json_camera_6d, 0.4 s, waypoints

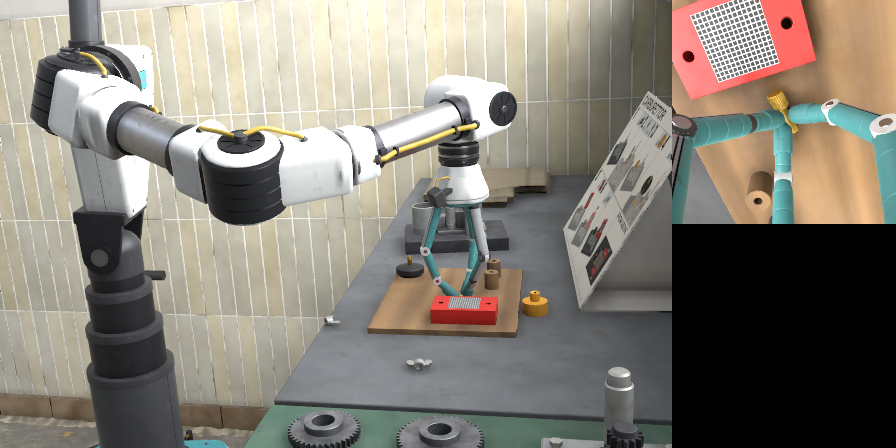R 194 106 1263, 7 96 26, -47 -20 86, 3, tips 0 -6 198, 10 5 199, -5 2 198. Base. Camera 468, -7 -96 -26
{"arm": {"position": [0.194, 0.106, 1.263], "rotation": [-0.879, 0.182, -0.442, -0.473, -0.198, 0.859], "gripper": 0.003, "thumb": [0.000, -0.006, 0.198], "index": [0.010, 0.005, 0.199], "middle": [-0.005, 0.002, 0.198]}, "base": [0.000, 0.000, 0.000]}

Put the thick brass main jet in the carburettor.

{"arm": {"position": [0.198, 0.103, 1.278], "rotation": [-0.878, 0.182, -0.442, -0.473, -0.198, 0.859], "gripper": 0.000, "thumb": [0.000, 0.002, 0.195], "index": [-0.005, -0.003, 0.193], "middle": [0.004, -0.003, 0.194]}, "base": [0.000, 0.000, 0.000]}
